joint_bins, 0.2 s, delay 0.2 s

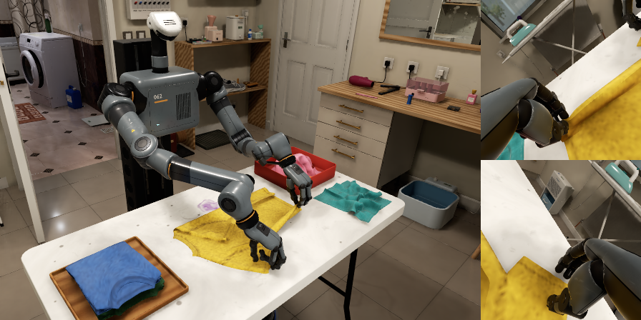R joints 64 21 -42 40 59 -54 -7, 783 -140 23, -4 -2 -100, 88 48 -4, 38, tips 17 20 123, 26 74 125, 6 74 124, -13 40 67. L joints 28 17 -23 94 5 -74 33, 672 148 48, 12 0 -99, -99 0 -12, 0, tips 18 -43 121, 25 -58 123, 6 -56 123, -14 -43 56. Torso joints 538. Base. Camera 1312 -777 735, -64 63 -43, 69 72 4

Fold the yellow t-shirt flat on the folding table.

132 124 127 118 130 130 126 100 128 128 128 128 128 128 128 128 128 128 128 128 128 128 128 127 128 128 128 0 128 128 128 128 128 128 128 128 128 128 128 128 128 128 128 128
